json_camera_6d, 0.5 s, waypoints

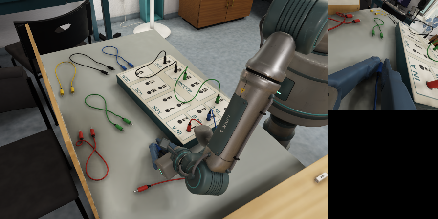R -17 110 780, -46 -18 87, 80 -50 32, 10. Base. Camera 1402, 3 -72 -70
{"arm": {"position": [-0.017, 0.110, 0.780], "rotation": [-0.380, -0.845, -0.375, 0.804, -0.502, 0.317], "gripper": 0.010}, "base": [0.000, 0.000, 0.000]}

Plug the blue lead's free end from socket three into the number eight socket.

{"arm": {"position": [-0.016, 0.108, 0.780], "rotation": [-0.390, -0.842, -0.373, 0.803, -0.510, 0.309], "gripper": 0.000}, "base": [0.000, 0.000, 0.000]}
